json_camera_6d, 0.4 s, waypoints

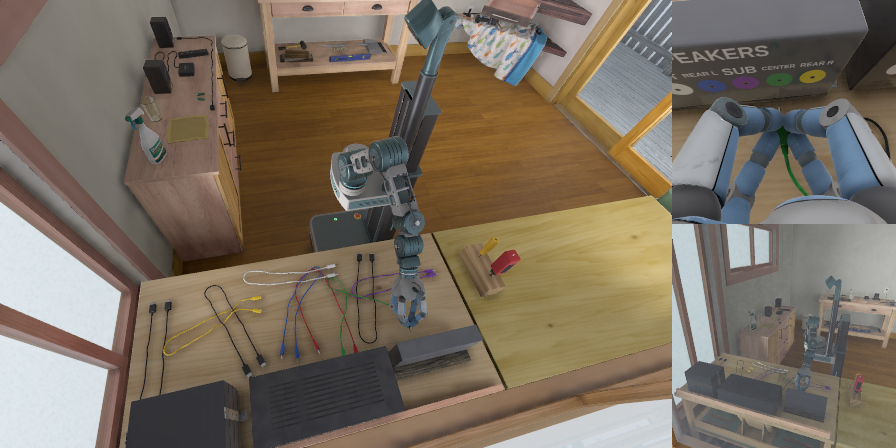R 239 321 1009, 4 98 20, -80 -9 60, 13, tips 0 -14 156, 12 0 155, 0 18 157, -19 0 157. Base. Camera 1083, 7 -57 -82
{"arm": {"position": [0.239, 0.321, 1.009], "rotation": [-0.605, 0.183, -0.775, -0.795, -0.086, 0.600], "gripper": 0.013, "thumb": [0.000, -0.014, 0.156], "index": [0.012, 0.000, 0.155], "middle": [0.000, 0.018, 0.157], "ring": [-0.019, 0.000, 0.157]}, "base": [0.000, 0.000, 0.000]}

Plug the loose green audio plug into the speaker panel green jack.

{"arm": {"position": [0.239, 0.326, 1.007], "rotation": [-0.612, 0.165, -0.774, -0.790, -0.090, 0.606], "gripper": 0.000, "thumb": [0.000, -0.015, 0.155], "index": [0.012, 0.000, 0.155], "middle": [0.000, 0.012, 0.154], "ring": [-0.014, 0.000, 0.155]}, "base": [0.000, 0.000, 0.000]}
